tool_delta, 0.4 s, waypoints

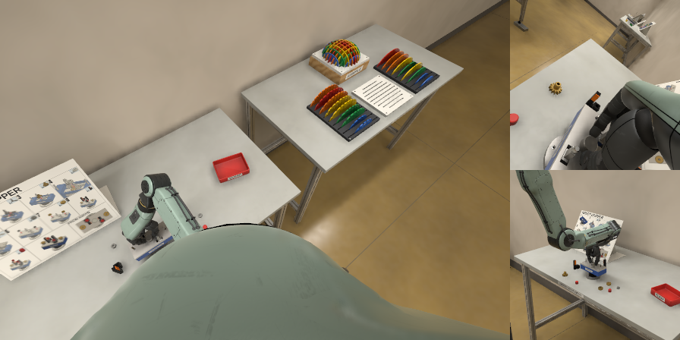R -395 890 268, -2 100 -2, -79 -3 -61, 12, tips 19 33 149, 21 76 150, 7 53 90, -13 48 80. Base. Camera 988, 0 85 53, 100 0 0

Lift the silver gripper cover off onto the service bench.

R500500500500500500488t502518495i503483494m500500496r500500496 B500500500
